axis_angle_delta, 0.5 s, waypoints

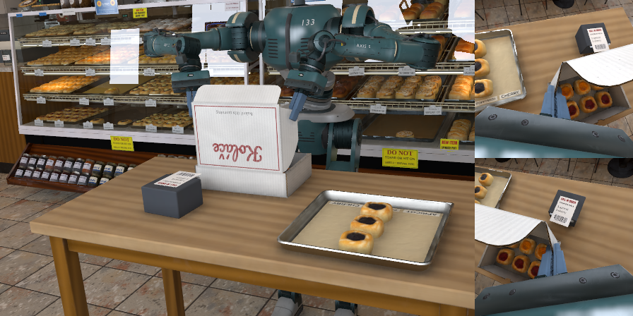R 553 -144 222, 47 26 -84, 48 -88 -1, 2. L 551 162 222, 47 -25 -85, -48 -88 0, 2. Base. Camera 1889 697 559, -84 -45 -29, -45 89 -8

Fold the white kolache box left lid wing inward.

right position: -1.2 1.8 -0.2; rotation: 0.03 -0.07 -1.00 20.9; gripper: 0.0
left position: -1.1 -1.8 -0.1; rotation: -0.03 -0.08 1.00 21.6; gripper: 0.0
base: 0.0 0.0 0.0
